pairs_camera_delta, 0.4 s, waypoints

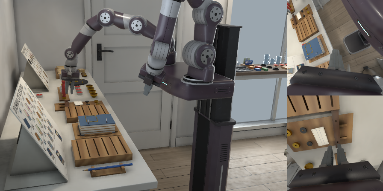R -416 -23 1733, -15 92 37, -93 0 -36, 17. L 14 -17 1303, -21 67 71, 88 44 -16, 0. Base. Camera 1426, 3 -96 -28

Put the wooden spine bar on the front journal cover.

R: position x=-1 y=-8 z=-36 rotation rx=-5.3 ry=+5.7 rz=-4.6 | L: position x=+1 y=+0 z=+0 rotation rx=+0.1 ry=+0.0 rz=+0.1 grip=+1 | base forward=+0 left=+0 turn_left=+0.0
